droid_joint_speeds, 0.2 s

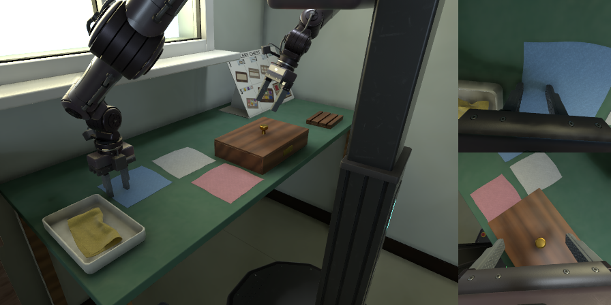R joints 11 80 -69 130 -16 -26 48, 274 -181 184, 27 38 -88, 82 -57 0, 110. L joints 31 31 -49 52 -56 -36 77, 471 287 16, 0 0 -100, -5 -100 0, 40. Torso joints 890. Base. Camera -196 668 482, 53 -72 -45, -81 -59 0

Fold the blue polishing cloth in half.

[0.00, 0.00, 0.00, 0.00, -0.01, 0.00, 0.00, 0.00, 0.01, -0.03, -0.01, -0.07, 0.04, 0.02, -0.05, 0.64, 0.000, 0.000, 0.000, 0.00]
